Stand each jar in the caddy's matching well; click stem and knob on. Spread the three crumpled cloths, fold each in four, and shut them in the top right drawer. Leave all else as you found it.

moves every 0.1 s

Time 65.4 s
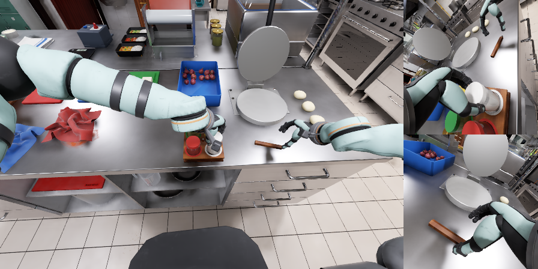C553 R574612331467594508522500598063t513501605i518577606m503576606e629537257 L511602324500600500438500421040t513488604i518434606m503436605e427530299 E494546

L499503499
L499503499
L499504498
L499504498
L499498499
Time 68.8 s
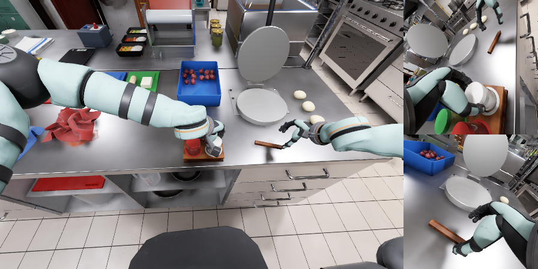C553 R574611331467594508522500598063t513501605i518577606m503576606e629537257 L511609324500600500438500421040t513488604i518434606m503436605e428535300 E494546

Lt501483498i499512498m501506499
Lt500497500i500502500m500501500
Lt500501500i501499500m500499500
Li501498500m500498500
Lt500501500i500498500m500498500
Lt500501500i500497500m500497500
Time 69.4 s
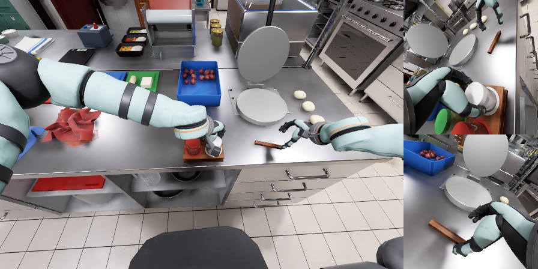C553 R574612331467594508522500598063t513501605i518577606m503576606e629537257 L511609324500600500438500421046t513491604i518432606m503434605e428535300 E494546

Lt500507500i500493500m500493500
Lt500508500i500492500m500491500
Lt500506500i500495500
Lt500502500
hold
Li499500500
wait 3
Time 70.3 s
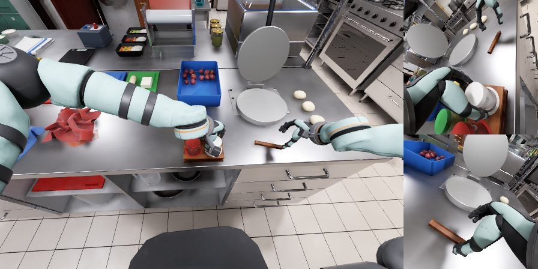C553 R574612331467594508522500598063t513501605i518577606m503576606e629537257 L511609324500600500438500421061t513498605i517424606m503424605e428535300 E494546

hold
R499499499t500504500i500497500m501496500 L499494499t500496500i500502500m500504500
R499501499t500509500i500491500m501490500 L499489499t500495500i500503500m500505500
R499503499t500505500i500498500m500496500 L499480499m500505500
R498506499t500507500i500496500m500498499 L497473501t500496500i500503500m500504500
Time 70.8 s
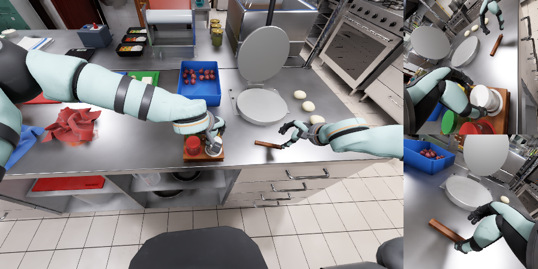C553 R574613331467594508522500598050t513507605i518571606m504570606e629537258 L511604324500600500438500421053t513494605i517427606m503429605e427532300 E494546

R498508498t500501500i500499500m500497500 L489474509500498500500t500496500i500503500
R498508498t500503500i500496500m500495500 L481480518500495500500t500497500i500503500
R498508499t500504500i500496500 L475489525500494500500t500500499i500499500
R498509500t500502500i500499500m500499500 L472495528500493500500t500493500i500504500m500503500
R498509500t501513498i500492499m500496499 L471498528500493501500t500499500i500501500m501500500
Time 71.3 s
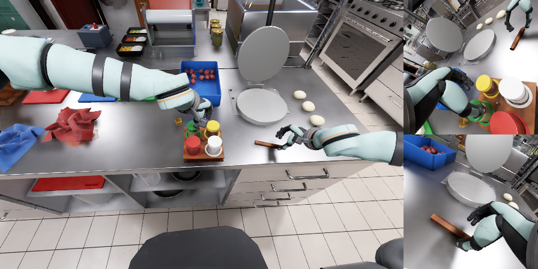C553 R573619331467594508522500598042t513512605i518568606m504566605e630541260 L500596337500600500446500416044t513488604i517430606m503432605e420527297 E494546

R498509499t500501500i500498500m500499500 L471499528500493501500t500493500i500504500m500502500
R498508498m500501500 L471499528501493500500t500503500i501500500m500499500
R498506498m500502500 L471499528501493500500t500503500
R499503499m500501500 L472502528500493500500
R499502499 L472507527500493500500
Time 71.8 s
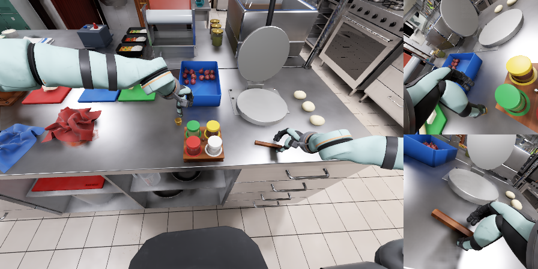C553 R573623331467594508522500598040t513513605i518565606m504566605e630545261 L484597353500600499458499409046t513490604i518431606m503432605e414529295 E494546

L476516522501493500500
L480525517501494500500
L486528511501495500500
L491527506501496500500
L495520502
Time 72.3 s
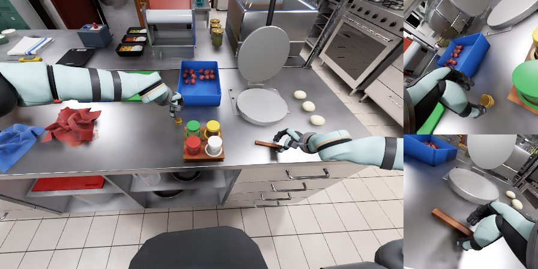C553 R573623331467594508522500598040t513513605i518565606m504566605e630545261 L476610360500600500466500406046t513490604i518431606m503432605e413538296 E494546

L497511500
L498504499
R499498499 L499500498500499500500
hold
hold
L499499499
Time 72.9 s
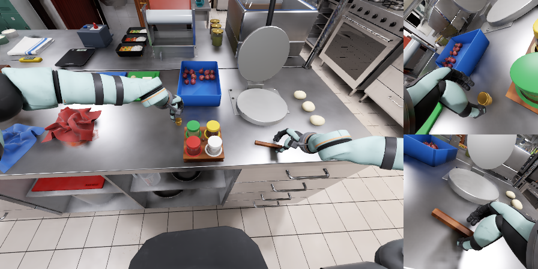C553 R572623331467594508522500598040t513513605i518565606m504566605e630545261 L476614360500600500467500405046t513490604i518431606m503432605e413540297 E494546

L499501499500501500500
L500503499
L500504499
R500499500 L500504499
L499504499
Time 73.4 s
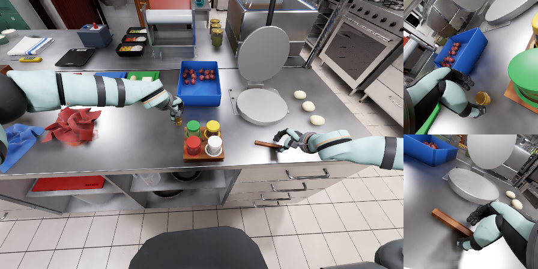C553 R573623331467594508522500598040t513513605i518565606m504566605e629545261 L476616360500600500467500406046t513490604i518431606m503432605e414542297 E494546

R499499499 L499504499
R499500498500499500500 L500504499
L500504499
R499499499 L499504499
R499499499 L499504498
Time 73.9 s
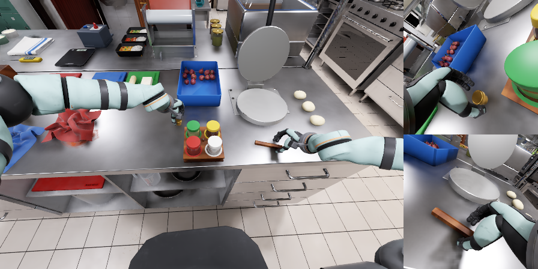C553 R573624331467594507521500598040t513513605i518565606m504566605e629546261 L476619361500600500467500406046t513490604i518431606m503432605e414544297 E494546

R499499499 L499504498
R499500499 L499504499
L499503499
L499503499
R499498499 L499497499
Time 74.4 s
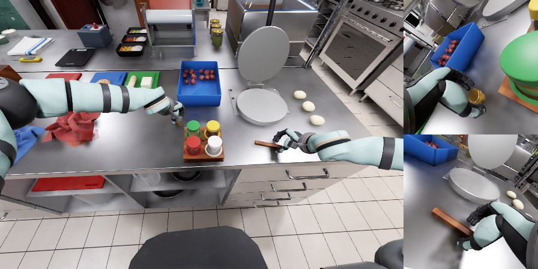C553 R573624331467594508521500598040t513513605i518565606m504565605e630546261 L476622361500600500467500406046t513490604i518431606m503432605e415545298 E494546

hold
hold
hold
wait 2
R499499498499500499500
R499499498499501497500 L499499499
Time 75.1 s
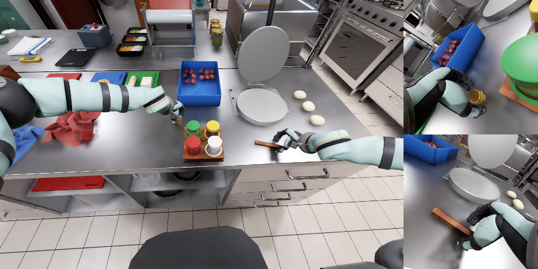C553 R572624331467594507521500598040t513513605i518565606m504566605e629546261 L476621361500600500467500406046t513490604i518431606m503432605e414545298 E494546

R498499499499501495500 L499500499
R498499499499500493500
R498499499498500492500 L499500498
R498499499498500493500 L499500498
R498499499499500494500
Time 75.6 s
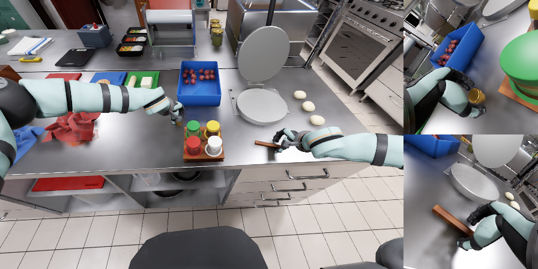C553 R572624331479598504522500598040t513513605i518565606m504566605e628547264 L476621360500600500467500406046t513490604i518431606m503432605e414545298 E494546

R499499498499500496500 L499500499
Rm499500501
hold
L500498498
R499499499 L500498498500499500500
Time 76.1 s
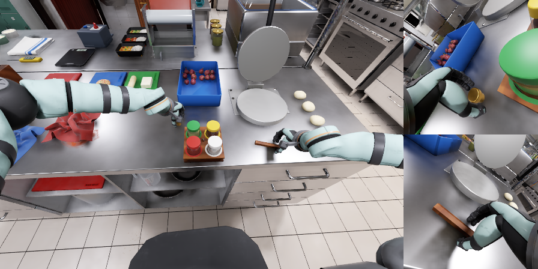C553 R572624331482598504522500598040t513513605i518565606m503566606e628548265 L476622360500600500467500406046t513490604i518431606m503432605e415545298 E494546

hold
hold
Rt500503500i500496500m500496500 Lt500497500i499503500m500503500
Rt500506500i500494500m501494500 Lt500495500i499505500m500505500
Lt500495500m500505500
Rt500505500i500494500m500494500 Lt500495500i500505500m500506500
